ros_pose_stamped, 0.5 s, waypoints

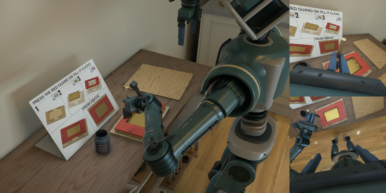R 288 18 499, 0 0 -100, 0 -100 0, 110. L 481 162 215, 79 -43 -44, -48 -88 -1, 10. Base. Camera -108 1074 999, 40 -71 -58, -87 -49 0
right_pose: {position: {x: 0.2876, y: 0.0179, z: 0.4991}, orientation: {x: -1.000, y: 0.000, z: 0.000, w: 0.000}}
right_gripper: {position: 0.1100}
left_pose: {position: {x: 0.4813, y: 0.1620, z: 0.2152}, orientation: {x: 0.820, y: -0.213, z: 0.515, w: 0.128}}
left_gripper: {position: 0.0096}
base: {forward: 0.0000, left: 0.0000, turn_left: 0.000}

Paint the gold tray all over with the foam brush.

right_pose: {position: {x: 0.2876, y: 0.0180, z: 0.4993}, orientation: {x: -1.000, y: 0.000, z: 0.000, w: 0.000}}
left_pose: {position: {x: 0.4534, y: 0.1046, z: 0.2062}, orientation: {x: 0.845, y: -0.058, z: 0.531, w: 0.030}}
left_gripper: {position: 0.0000}
base: {forward: 0.0000, left: -0.0001, turn_left: 0.000}
